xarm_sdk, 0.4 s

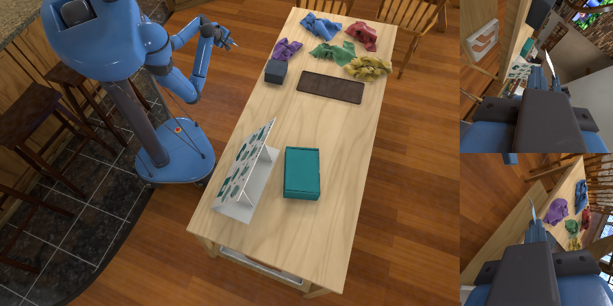R 526 48 216, 65 26 -72, 72 12 69, 0. L 547 186 117, 20 -97 -10, 38 -2 93, 0. Base. Camera -36 -1151 1296, 18 46 -87, 88 -47 -7
right.set_servo_cartesian([525.8, 47.8, 216.4, 136.3, -6.1, 105.5])
right.set_gripper_position(1)
left.set_servo_cartesian([546.9, 186.2, 117.0, 96.2, 21.2, 13.9])
left.set_gripper_position(0)
base.move(0.0, 0.0, 0.0)

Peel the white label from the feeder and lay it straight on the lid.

right.set_servo_cartesian([486.8, 83.8, 233.2, 115.4, -2.4, 140.0])
right.set_gripper_position(0)
left.set_servo_cartesian([546.9, 186.0, 117.0, 96.2, 21.2, 14.0])
